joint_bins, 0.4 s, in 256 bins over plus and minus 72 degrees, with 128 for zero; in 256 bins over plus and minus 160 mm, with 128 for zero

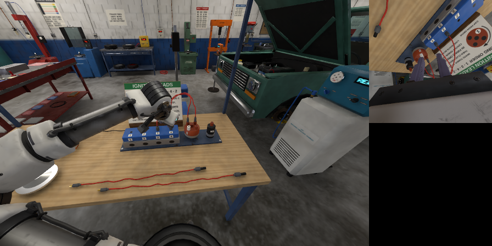R joints -81 108 67 129 -90 -77 -27, 688 66 321, 56 2 -83, 39 88 28, 30. Torso joints 671. Base. Camera 256 -3 655, 79 -3 -62, -4 -100 0

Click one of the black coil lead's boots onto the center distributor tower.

117 125 137 117 124 116 185 68 128 128 128 128
